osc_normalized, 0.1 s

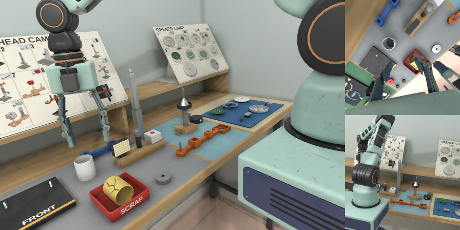R 484 250 1003, -1 0 -100, -48 -88 0, 71. Base. Camera -57 391 1227, 74 -57 -35, -64 -77 -9

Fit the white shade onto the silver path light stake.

[0.124, 0.011, -0.041, -0.014, 0.002, -0.165, -0.04, 0.000, 0.000, 0.000]
